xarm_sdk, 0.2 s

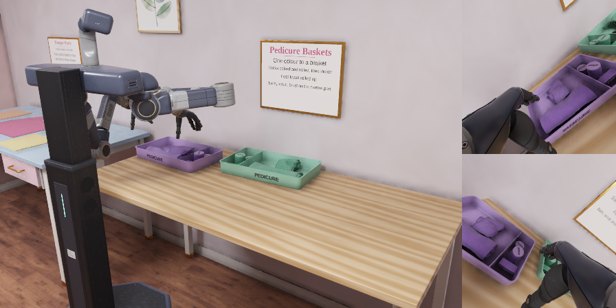R 449 -101 217, 11 3 -99, 99 -8 11, 96, tips 15 -12 123, 21 106 124, 4 106 126, -13 107 122, -28 104 102. L 482 218 208, 10 -6 -99, -97 22 -11, 96, tips 15 12 123, 21 -101 126, 4 -106 125, -12 -107 122, -27 -101 104. Base. Camera -1025 -1314 751, 79 52 -32, 54 -84 -2
right.set_servo_cartesian([449.5, -101.1, 217.2, 173.6, -2.0, 85.5])
right.set_gripper_position(850)
right.move_thumb(14.7, -12.3, 122.9)
right.move_index(21.2, 105.9, 124.1)
right.move_middle(3.7, 106.0, 125.7)
right.move_ring(-12.8, 106.6, 121.6)
right.move_little(-27.9, 104.1, 102.4)
left.set_servo_cartesian([481.7, 218.2, 207.8, -173.8, -2.0, -103.1])
left.set_gripper_position(850)
left.move_thumb(14.8, 11.7, 123.1)
left.move_index(21.1, -101.5, 125.6)
left.move_middle(4.0, -106.4, 125.2)
left.move_ring(-12.2, -106.5, 121.6)
left.move_little(-27.3, -100.9, 104.1)
base.move(0.0, 0.0, 0.0)

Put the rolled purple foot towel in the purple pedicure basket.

right.set_servo_cartesian([435.4, -128.5, 221.6, 172.5, -1.9, 84.6])
right.move_thumb(14.8, -11.9, 123.5)
right.move_index(21.1, 105.4, 123.9)
right.move_middle(3.7, 106.2, 125.7)
right.move_ring(-12.7, 106.8, 121.5)
right.move_little(-28.2, 103.7, 102.7)
left.set_servo_cartesian([465.2, 215.1, 211.3, -172.8, -2.0, -102.6])
left.move_thumb(14.8, 11.9, 123.0)
left.move_index(21.3, -105.4, 124.5)
left.move_middle(4.1, -106.2, 124.8)
left.move_ring(-12.2, -106.7, 121.6)
left.move_little(-28.1, -104.2, 102.0)
base.move(-0.1, -0.1, 0.0)
